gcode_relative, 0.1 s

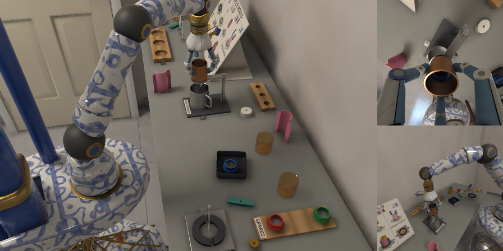R 526 248 966, 0 0 -100, -22 -98 0, 51, tips 0 -31 146, 30 18 146, -29 18 146. Base. Camera 57 -747 1707, 28 67 -68, 91 -41 -3

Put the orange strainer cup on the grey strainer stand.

G91 G1 X0.0 Y0.0 Z0.0 A0.0 B-0.1 C-10.7 S35.9
M100 (thumb) 0.0 -3.1 1.8
M100 (index) 2.7 1.8 2.2
M100 (middle) -2.9 2.2 2.5
